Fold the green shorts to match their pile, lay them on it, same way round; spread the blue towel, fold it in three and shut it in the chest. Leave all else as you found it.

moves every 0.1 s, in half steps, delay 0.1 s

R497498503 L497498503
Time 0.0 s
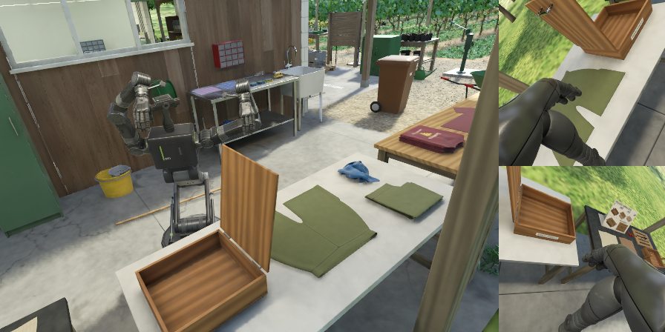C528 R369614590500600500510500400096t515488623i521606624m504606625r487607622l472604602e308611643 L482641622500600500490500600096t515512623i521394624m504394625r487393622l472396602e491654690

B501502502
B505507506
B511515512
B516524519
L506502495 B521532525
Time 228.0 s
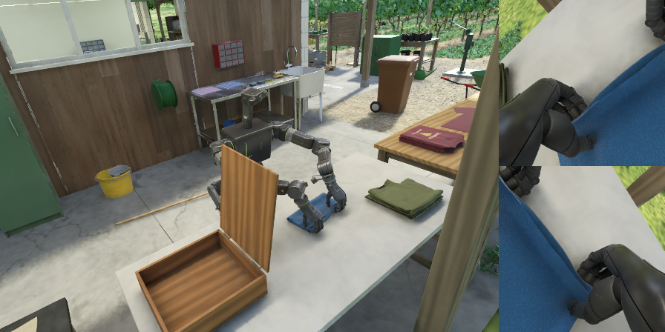C528 R555741535485599508588517456034t515521624i521571625m504568625r487566622l472567609e467685568 L589741569490599512439484578032t515479625i521431625m504433625r488434622l472431609e591694661

R491506505502498506500t500504500i500496500m500495500r500494500l500495500 Lt500494500i500505500m500505500r500506500l501506500
R491506505502500509500t500504500i500496500m500495500r500494500l500496500 L495506507505500503500t500494500i500505500m500505500r500506500l500505500
R491506505502500509500t500504500m500495500r500494500l500496500 L495506507505500503500t500494500i500505500m500505500r500506500l500505500
R491506505504500507500t500504500i500497500m500495500r500494500l500496500 L495504510505500503500t500493500i500505500m500505500r500506499l500505500
R490506503502500506500t500504500i500497500m500495500r500494500l500496500 L495504510505500503500t500493500i500505500m500506500r500506499l500505500
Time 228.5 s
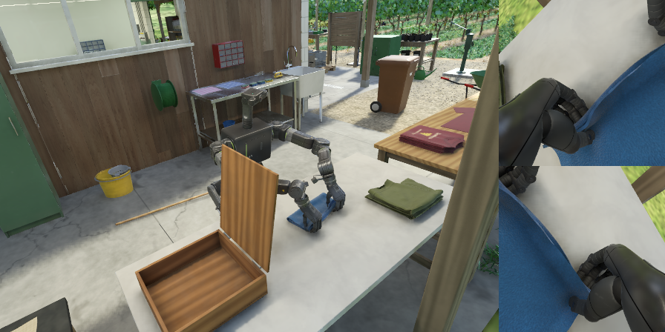C528 R554741536481598509588521457023t515526624i521566625m504562626r487557622l472560609e468685569 L588741570487598516440479577019t515473625i521438626m504440626r487443622l473439609e590694660

R490506503502500506500t500505500i500497500m500494499r500494499l500495500 L495506510505500503500t500492499i500506500m500506499r500506500l500505500
R490504503502500509500t500505500i500497500m500494499r500494499l500495500 L497506508505500503500t500496499i500506500m500507499r500505500l500505500
R490506503t500506500i500497500m500494499r500494500l500495500 L497506508507500502500i500507499m500507499r500505500l500505500
R491506505502500506500t500506500i500496501m500494500l500495500 L497506508507500502500i500508499m500507499r500505500l500506500
R490506503502500506500t500502499i500496500m500494499l500495500 L497506508505500503500i500508499m500508499l500505500
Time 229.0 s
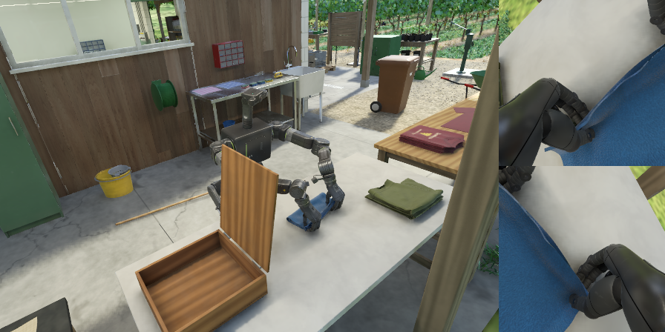C528 R553741536477597511587525458016t516529625i521563625m504557626r487548622l472553609e469684569 L587741571485597520440475576014t515473625i521443626m504446627r487451622l472448610e590694659

Ri500495500m500493499 Li500508499m500507499
Rt499502499i500494499m500498498l501498500 Lt500486497i499506498m501504498
L501506507t501473493i498512495m501507496
Ri500494500 Lt503463487i498517492m501510494
Lt503462485i499517492m501512494
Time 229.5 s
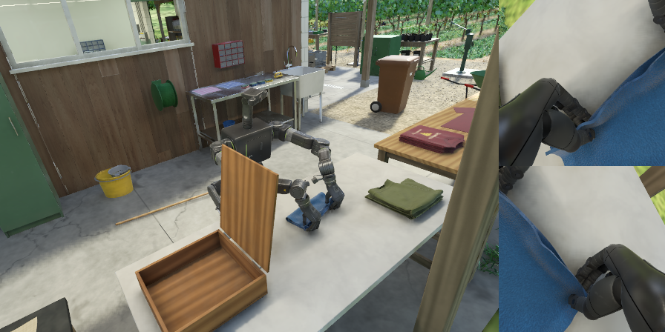C528 R552741537476596512586527458014t516527625i522558626m503556625r487547622l473549609e470684570 L587741572484596521441474576008t516471625i521449626m503448627r487453622l472451609e590694660

Rt499505499i499498499r500503500l500503500 L501506504t503463485
Rt500517496i499493497m501496499 L501508504t503463485i499517492
R494508500t501527491i499487494m501493497 Lm502513494
Rt502533487i499483493m501491496
Li502519492m500513493
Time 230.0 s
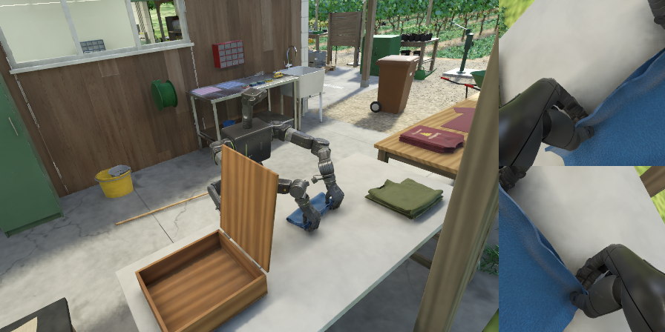C528 R552741537475596512586527458007t517533624i522557626m504554625r487550622l473552609e470685570 L587741572484596521441474576006t517469625i517448626m507449627r487452623l472451609e589694660

Rr500499500l500499500
Ri498483493m500491496
Rt502529488
Ri497483493m501490496l500499500
R496504501m501490496r500499500 L500506503t501464485
R494494502t501530488l500499500 L500496503
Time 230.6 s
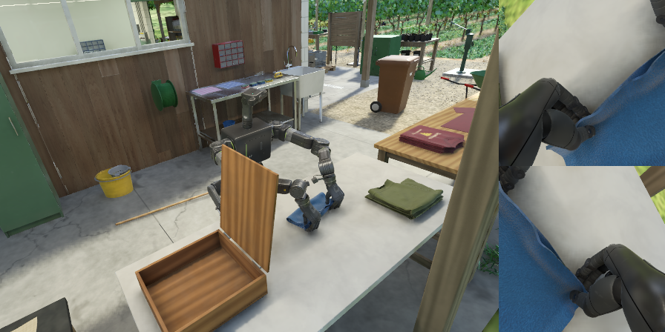C528 R552741537475596512586528458006t517534624i521556626m504554625r487549622l472550609e470685570 L587741572484596521441473576006t518469625i522448626m501449627r487453622l472451609e589694660

R491482502i498482493r500499500 L500484506
R491468505m501490496r500499500l500499500 L498472507i498520491
R491458508t502529487i500480492m501489495 L495462510499500498500
R488450510499500498500t503530487 L495454512
R486450512499502498500t502530487i500480492m501489495 L493452514497500497500
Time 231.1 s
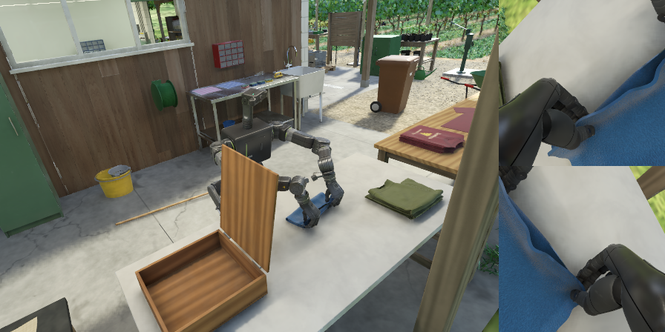C528 R551735538475596512586528458005t518535624i523556626m504553626r487548622l472549609e468681569 L586735573484597521441474576005t517468625i519447626m501449627r487453622l472451609e591691660

R485448516 L492452515
R483450520497504497500 L490452516499502498500
R478450524499504496500i497480492m500489495 L489450520499504498500
R477448528499504496500 L485448526499506498500
R475448532499504496500i498479491e464472492 L482448528499504498500
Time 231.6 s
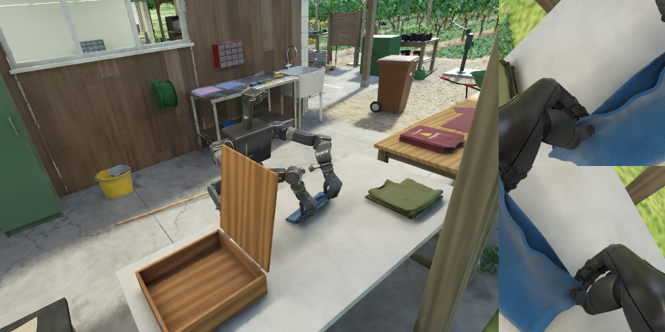C528 R547724543478597511586525455004t518535624i521557627m504553626r487548622l472549609e460676566 L583724577486597519442476578005t517468625i519447626m501449627r487453622l472451609e593687663

R472448535497504497500t501531486m500489495 L482448531499504498500
R470448536497506497500 L480448533497504497500
R467448536497506497500 L480448535497504497500e514476520
R467450536 L479450537496504498500e514476520
R467452536497504497500 L477452535497504500500
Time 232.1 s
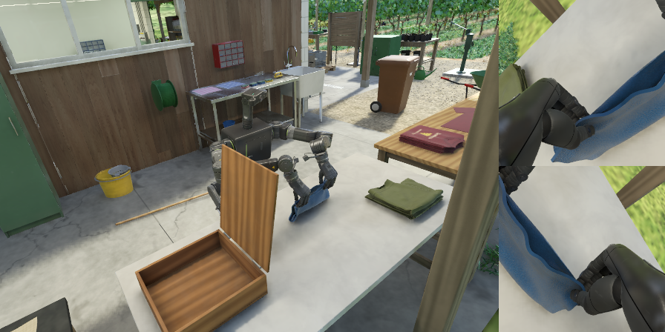C528 R541712551482598510585521452004t517535624i516556626m502551626r487548622l472549609e451670565 L579712584489598517445480581005t517468625i519447626m501449627r487453622l472451609e596682667

R469456537500504497500 L479456537499504498500
R469456537499506496500 L479456537499504498500
R467458539i503479492 L479456537497504497500i500521491
R467458539497504497500 L476458536
R467460539499504498500t501531486m503489495 L476460536499504498500
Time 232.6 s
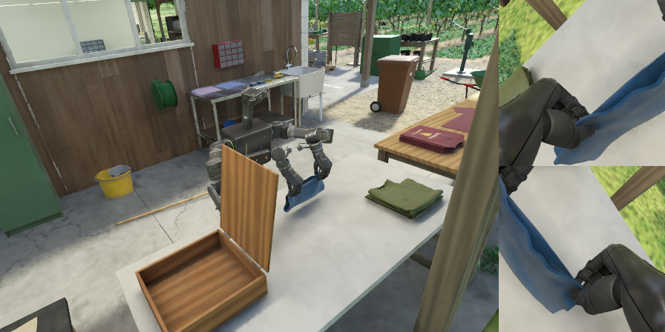C528 R534703560485598509584518449003t521534625i527555627m502551626r487548622l472549609e443666565 L573703591491598515447482583005t518468625i520447626m501449627r487453622l472451609e599679671

R470462539497504497500 L475464535497504500500
R472466538t498533486 L476468534
R474470538499502498500e480478504 L476470534497502500500
R475472535499502498500 L476470531497502497500e506474513
R476474534t498533485m500489494 L478472530e507460520
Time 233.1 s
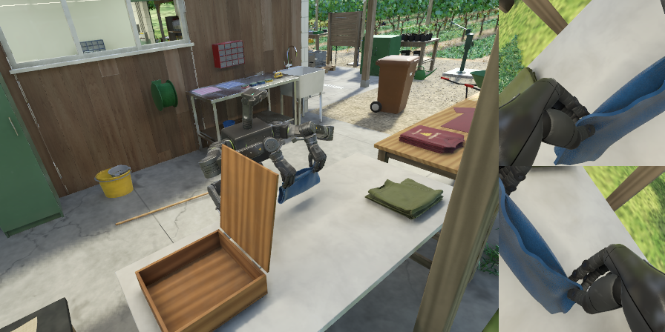C528 R528695568487599508583515446003t521534625i529554626m505551627r487548622l472549609e438662565 L568696599492599513448485584005t518467625i521447627m501449627r487453622l472451609e600676673

R479476531500502497500 L479476528499502498500e506462519
R481480527 L482482526
R487488516 L489490518500502500500
hold
hold
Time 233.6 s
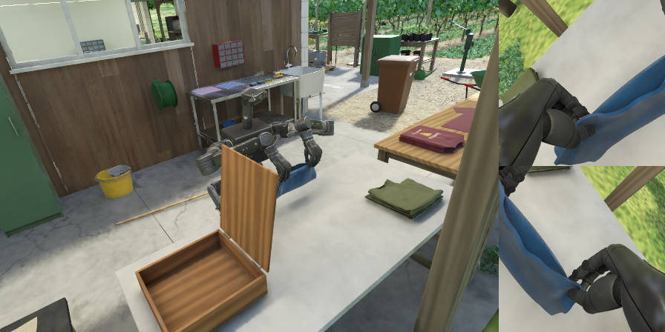C528 R525692573488599508583514445003t521534625i529554626m506551627r487548622l472549609e435660566 L565692603493599512449486585005t518467625i521446627m501449627r487453622l472451609e601670676

hold
hold
hold
hold
hold
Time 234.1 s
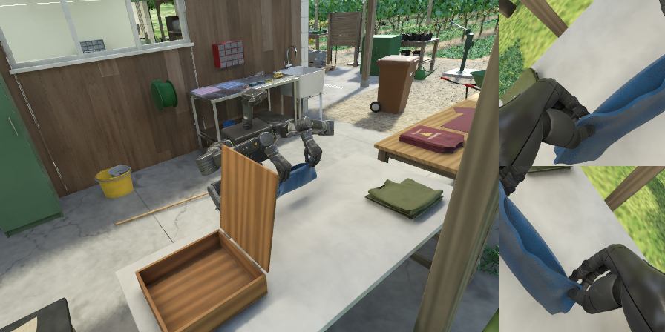C528 R525692573488599508583514446003t521534625i529554626m506551627r487548622l472549609e435660566 L565692603493599512449486585005t518467625i521446627m501449627r487453622l472451609e601670676

hold
B496494500
R498498501499500498500 B490484500
R494496502 B482472500
B475461500
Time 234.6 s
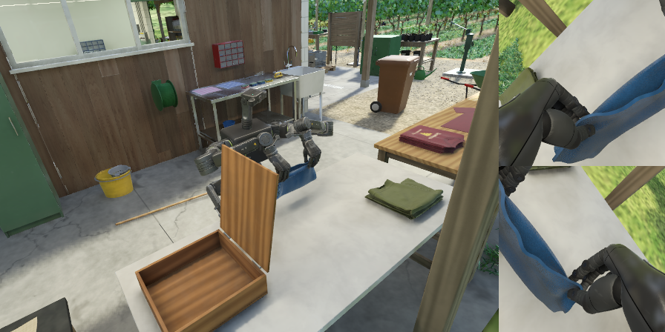C528 R520692572488599508583514446003t521534625i529554626m506551627r487548622l472549609e428660565 L560693603493599512449486585005t518467625i521446627m501449627r487453622l472451609e594670675

B469453499
B466447499
B465445499
B465445500
B466448500
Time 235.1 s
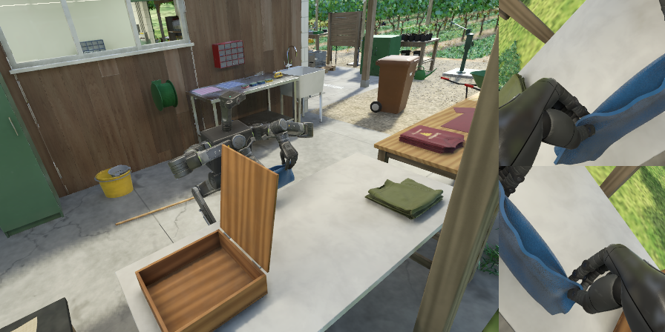C528 R487692570489599508583514445003t521534625i529554626m506551627r487548622l472549609e397660563 L526692600493599512450486585005t518467625i521446627m501449627r487453622l472451609e563670673

B470453500
R500498503 B475462500
B481471500
B489483500
B497493500
